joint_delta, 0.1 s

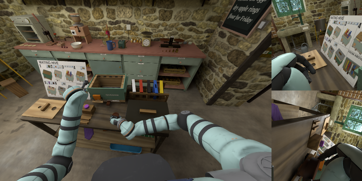R joints 48 18 -87 93 -5 -60 36, 423 89 971, 84 -6 -54, 9 100 2, 23, tips 13 22 104, 13 76 106, 5 38 53. L joints 21 13 -6 116 18 -126 133, 497 304 1134, 57 -5 -82, -19 -98 -6, 23, tips 14 -14 91, 14 -64 91, 5 -36 62. Torso joints 431. Base. Head -6 45. Camera 76 -7 1566, 70 -8 -71, -11 -99 0

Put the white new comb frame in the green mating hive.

R478466478414428550539485t501518494i501479499m500500500 L500500499499500501500501t500500500i499499501m500500500 B500500500
